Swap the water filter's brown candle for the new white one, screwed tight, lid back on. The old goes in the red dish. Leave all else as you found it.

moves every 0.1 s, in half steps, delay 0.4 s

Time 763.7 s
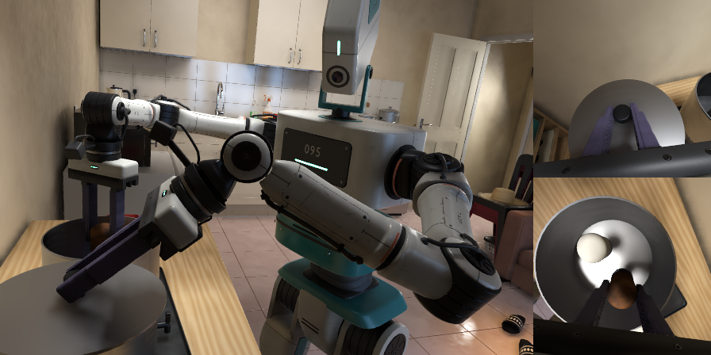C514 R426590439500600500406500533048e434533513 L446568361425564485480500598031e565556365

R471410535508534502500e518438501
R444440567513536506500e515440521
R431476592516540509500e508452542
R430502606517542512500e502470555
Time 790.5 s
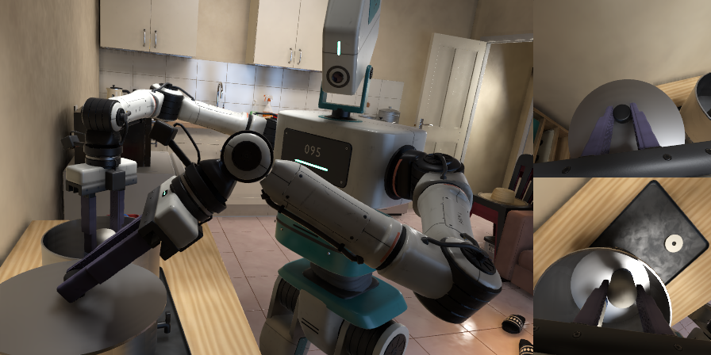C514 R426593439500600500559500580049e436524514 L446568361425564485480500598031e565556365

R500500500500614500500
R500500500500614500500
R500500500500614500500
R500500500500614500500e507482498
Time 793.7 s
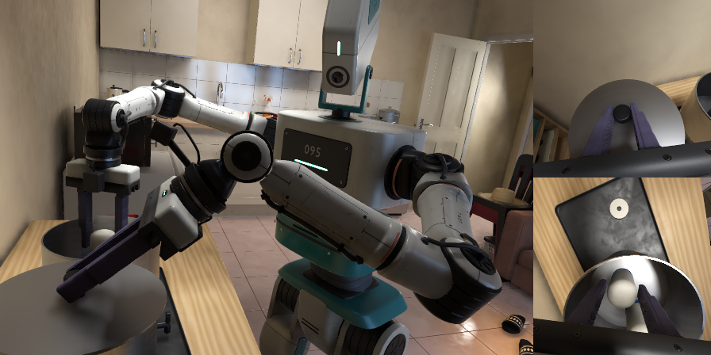C514 R426594439500600500600500498059e436522513 L446568361425564485480500598031e565556365

R499500502500382500500
R500500500500382500500
R500500500500390500460
R502500501500432500460
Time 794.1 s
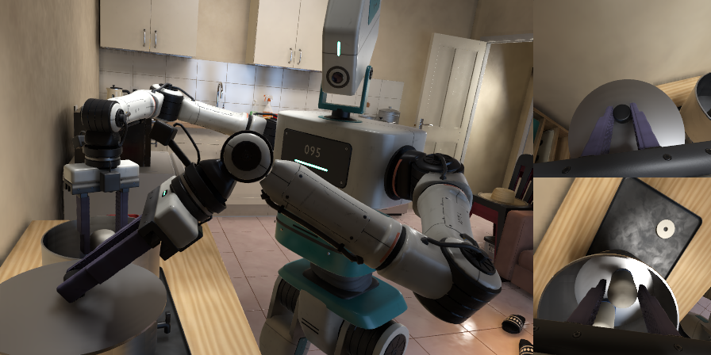C514 R426594439500600500565500576059e436525513 L446568361425564485480500598031e565556365

R502500501500476500460
hold
R500500500500500500490
R500500500500500500490
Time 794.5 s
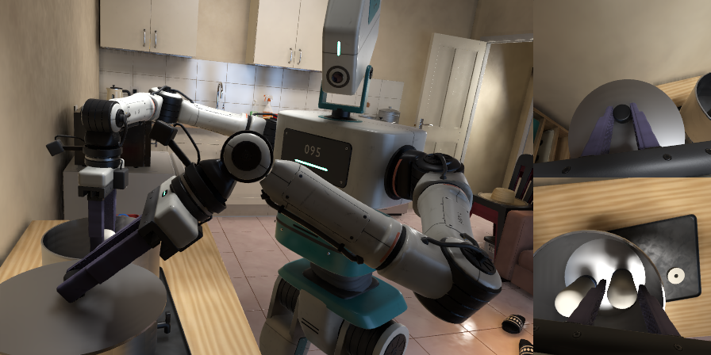C514 R426594439500600500484500599059e435526514 L446568361425564485481500598031e565556365

R500500500500500500490
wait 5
R500500500500550500500e502488499
R500500500500600500500
R500500500500616500500
R500500500500618500500
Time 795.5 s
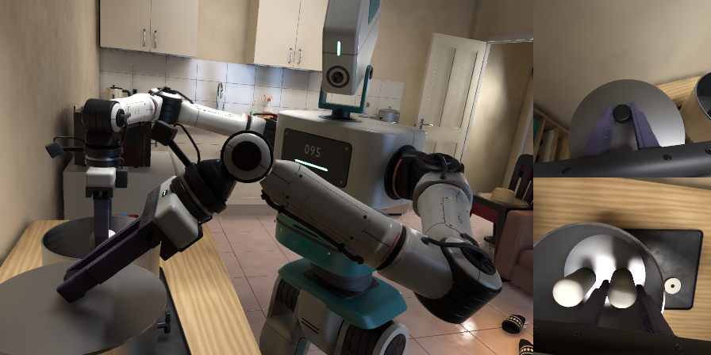C514 R426594439500600500473500596049e435527514 L446568361425564485480500598031e565556365

R500500500500618500500
R499500502500618500500
R499500502500618500500e504482499
R500500500500618500500
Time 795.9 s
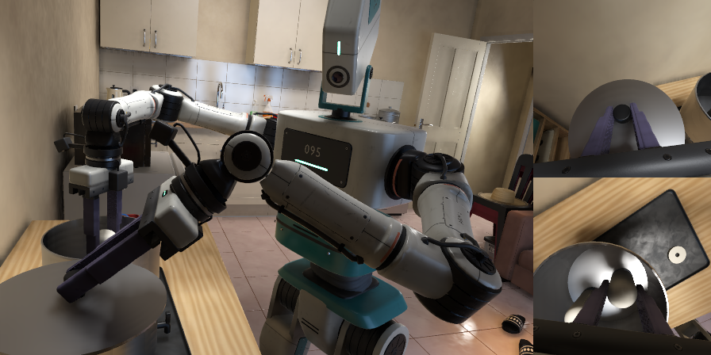C514 R426594439500600500542500591049e435525514 L446568361425564485480500598031e565556365

R500500500500618500500
R500500500500618500500
R499500502500618500500
R499500502500618500500
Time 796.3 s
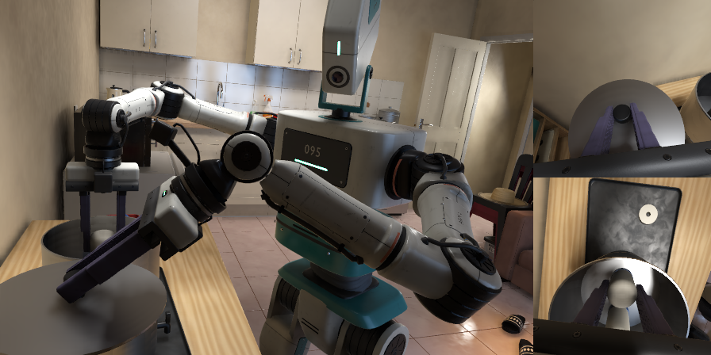C514 R426594439500600500597500525049e436522514 L446568361425564485480500598031e565556365

R500500500500618500500e505486497
R500500500500618500500
R500500500500618500500
R500500500500618500500e507482498
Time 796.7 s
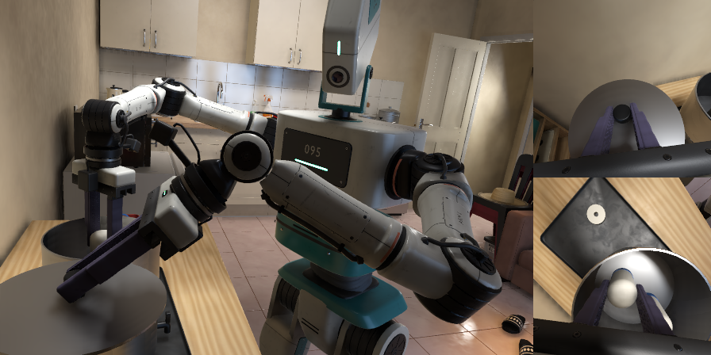C514 R426594439500600500580500440049e437520513 L446568361425564485480500598031e565556365

R500500500500618500500
R500500500500616500500
R500500500500606500500
R500500500500592500500
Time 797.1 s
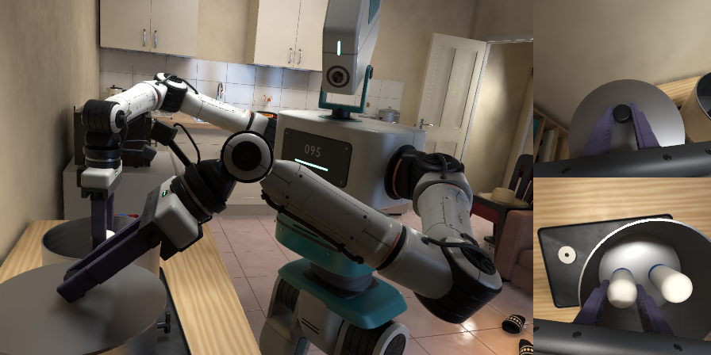C514 R426594439500600500504500400049e438518513 L446568361425564485480500598031e565556365

R500500500500574500500
R500500500500560500500e507486496
R500500500500548500500
R500500500500538500500
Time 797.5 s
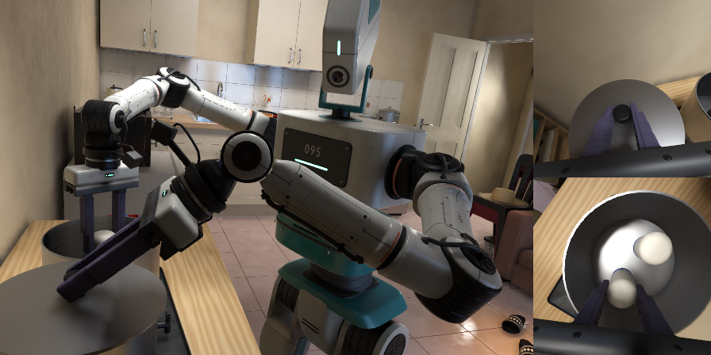C514 R426594439500600500429500429049e439514512 L446568361425564485480500598031e565556365

R500500500500532500500
R498500501500526500500
R498500501500516500500
hold
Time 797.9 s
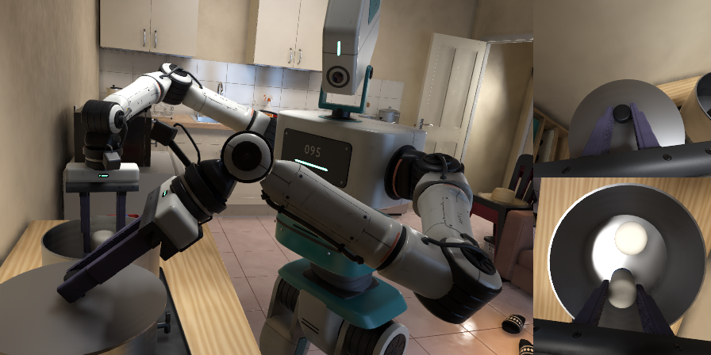C514 R426594439500600500407500464049e440512511 L446568361425564485480500598031e565556365

hold
R498500501500502500513
hold
hold
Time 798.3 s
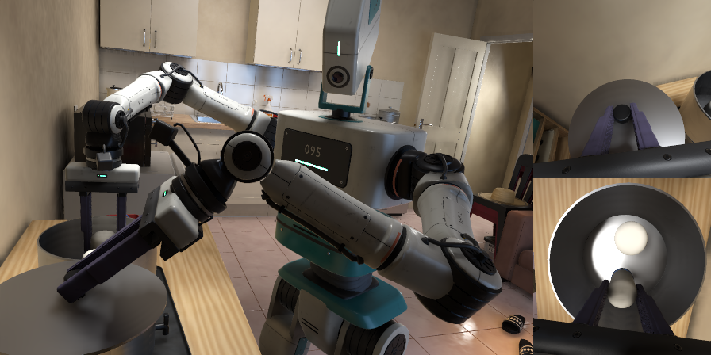C514 R426594439500600500403500477049e441511511 L446568361425564485480500598031e565556365

hold
R500500500
hold
hold
R500488500
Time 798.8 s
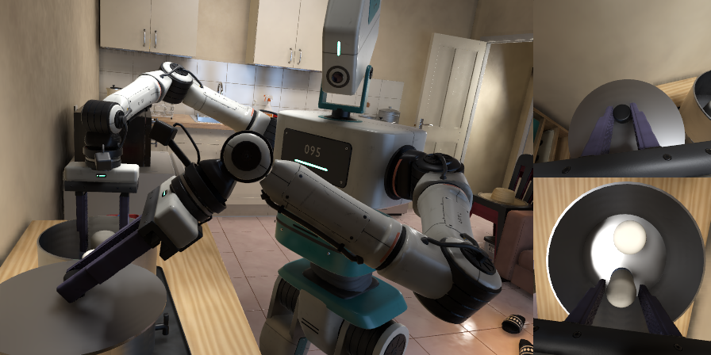C514 R426594439500600500402500478062e441511511 L446568361425564485481500598031e565556365

R500474500
R500450500
R501430502
R498416512507498504500
R497414524514494510500 L499498502
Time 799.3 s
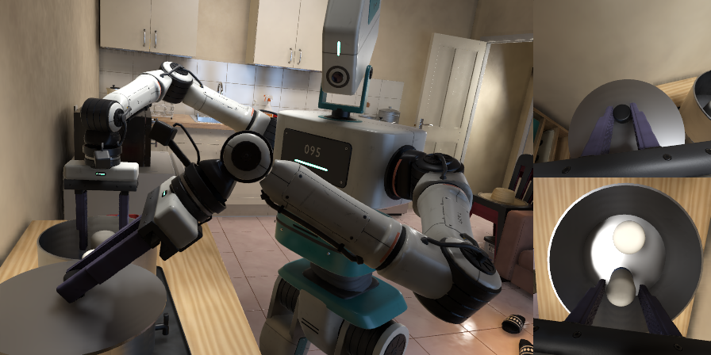C514 R426592439500600500402500478062e441511511 L446568361425564485481500598031e565556365

R493434538516488522500 L497500511500502500500
R487462550515484534500 L494498525500506500500
R483480549502482540500 L487498548500510500500
R483484541488482540500 L479498571500514500500
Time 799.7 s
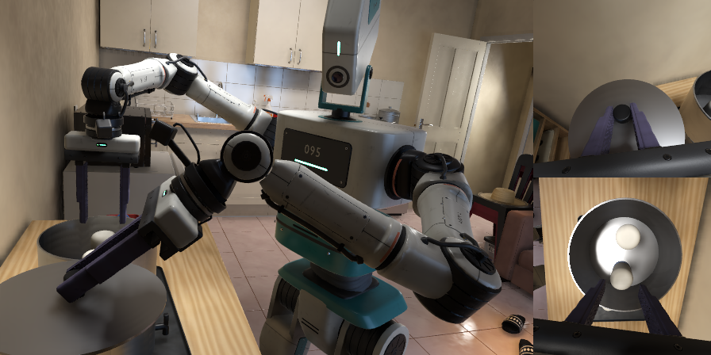C514 R425577441498600503403499477062e443505512 L446568361425564485480500598031e565556365

R488486534478482533500 L472498594500516500500
R491488529470482524500 L468496605500520500500
R496490522464482516500 L467496609500522500500
R499492518460482509500e486556623 L469496610500522500500
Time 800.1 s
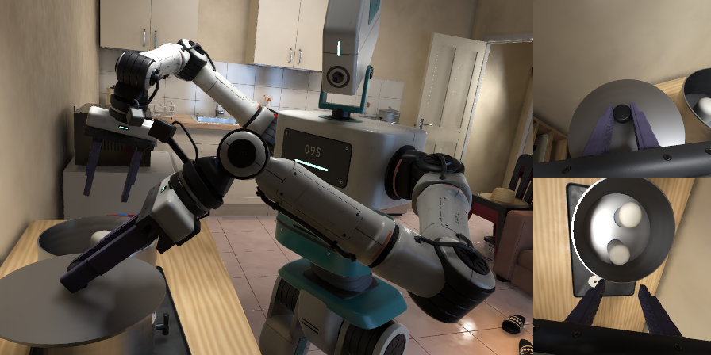C514 R423569450472596506410475465062e448496518 L444568368424564489486500599031e563556365

R501490517458480500500e487580626 L468498612500522500500
R504490516460480494500e493598619 L468498612500522500500
R504490514462480488500e502606605 L469498610499522502500
R504492516464480481500 L470500606499520502500
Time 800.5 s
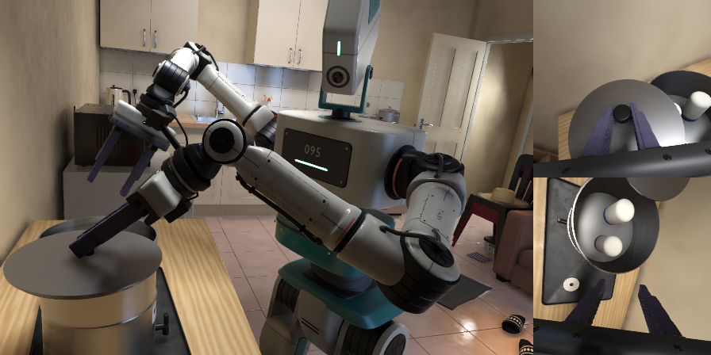C514 R421566456456587478421451463062e448496542 L437567391424564501501500600031e554556369

R506492514469480478500 L474506592502518501500
R507492512475482480500 L480516573502514501500
R506494508482488482500 L490524541500508500500
R505496506489492488500 L496522513
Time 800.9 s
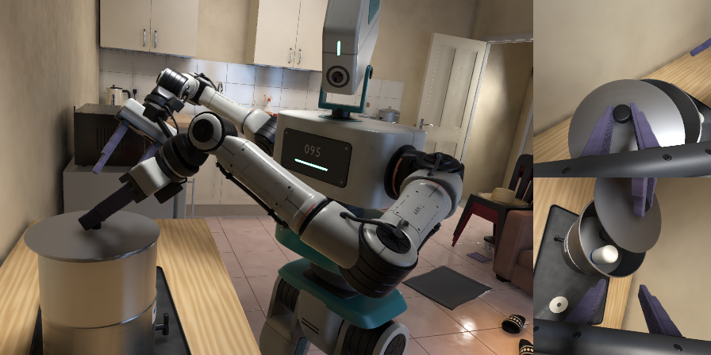C514 R422564459467578447423445467062e446516567 L430567415425564513517501598031e543556375

R501498502495496494500 L499512502
L502504501
hold
hold
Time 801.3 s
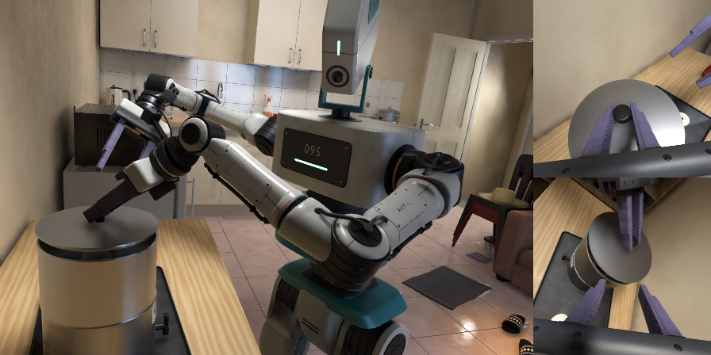C514 R423562462484571432419451467062e450530579 L426571428426565519525500597031e536557381

L500504500
L501510502
L501514502
L500512500
L501510498
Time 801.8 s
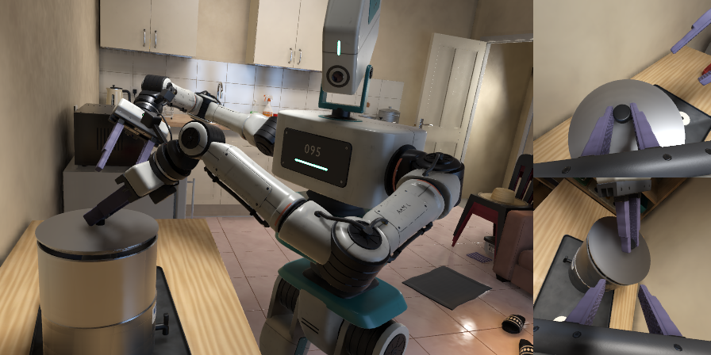C514 R423562462486571431419451467062e451531580 L426572428426564519526500597031e536558381

L501508498
L500504500
hold
hold
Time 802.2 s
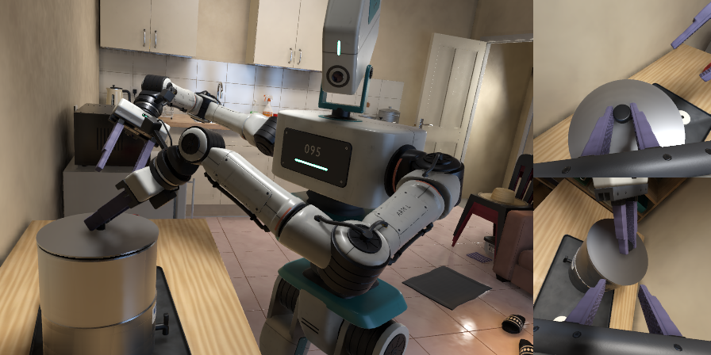C514 R423562462486571431419451467062e451531580 L426575429426565519526500597031e537559381

L500502500500500500529
hold
hold
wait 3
L504496499
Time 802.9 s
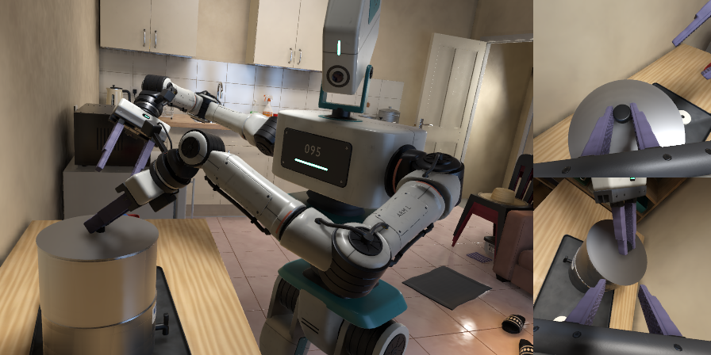C514 R423562462486571431419451467062e451531580 L426576429426564519526500597031e537560381

L511490497
L523480494
L536466490
L552454486
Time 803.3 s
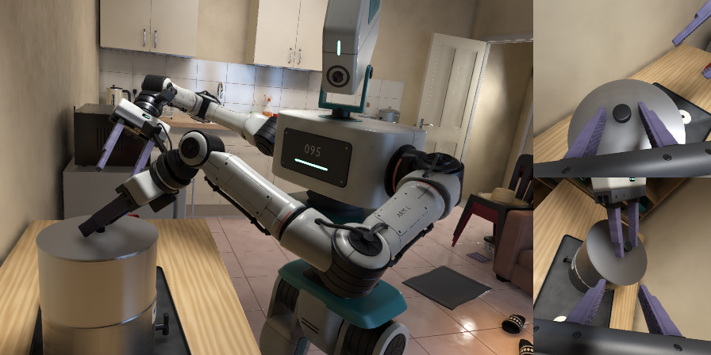C514 R423562462486571431419451467062e451531580 L426576429426564519526500597060e537560381

L562446483
L562446483
L557452486
L545462489
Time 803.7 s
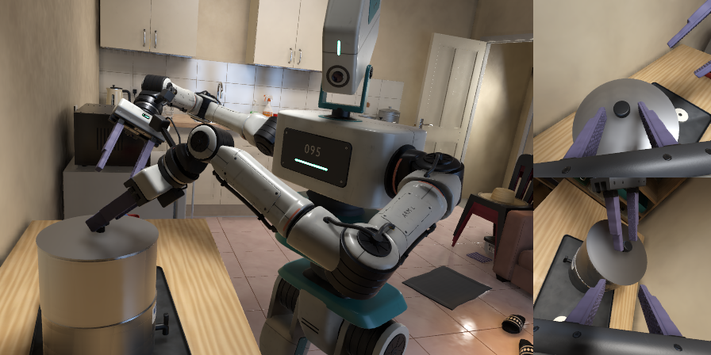C514 R423562462486571431419451467062e451531580 L431572427426564519525500597060e540559378

L530474492
L514486496
L504496499
hold
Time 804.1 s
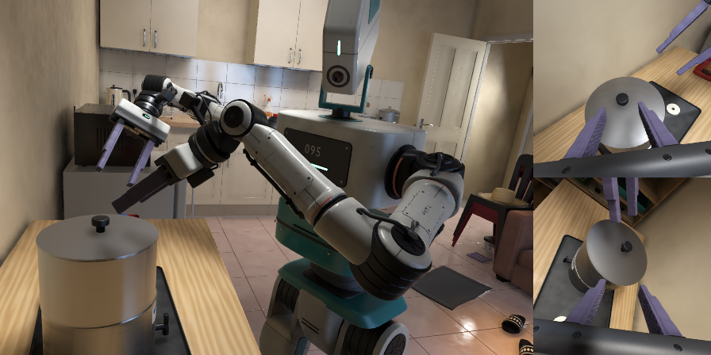C514 R423562462486571431419451467062e451531580 L444561424426564519525500597060e547554372

hold
L500500500
hold
hold
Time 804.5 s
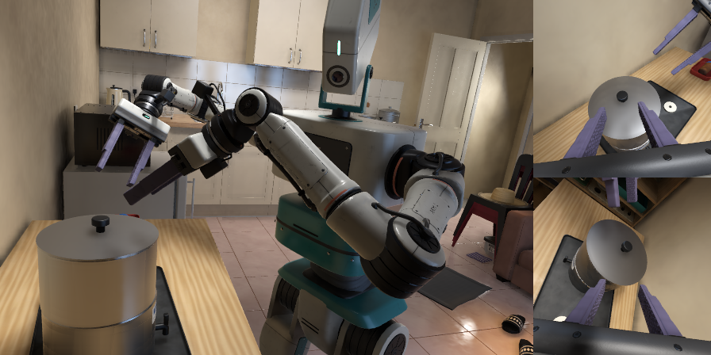C514 R423562462486571431419451467062e451531580 L448557423426564519525500597060e549552371

hold
hold
hold
hold
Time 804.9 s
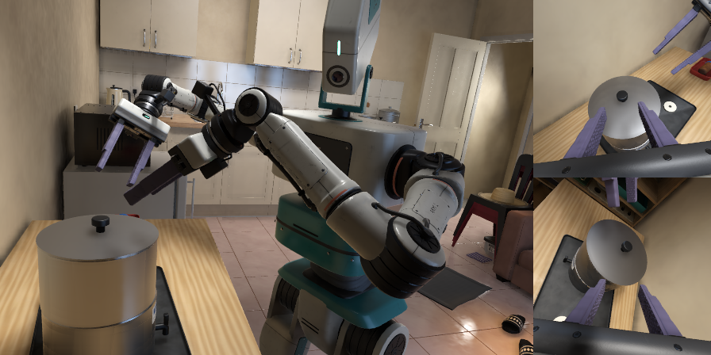C514 R423562462486571431419451467062e451531580 L448557423426564519525500597060e549552371

hold
hold
hold
hold
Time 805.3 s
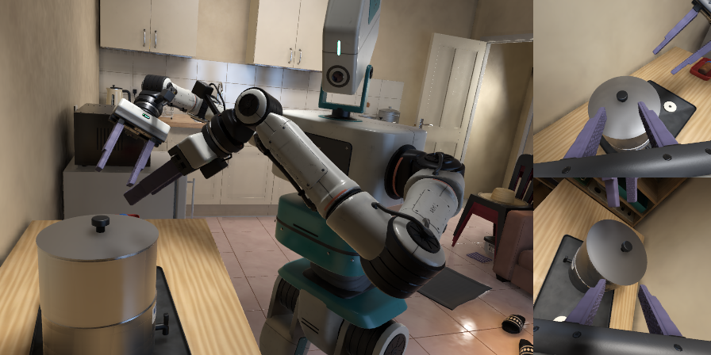C514 R423562462486571431419451467062e451531580 L448557423426564519525500597060e549552371

done
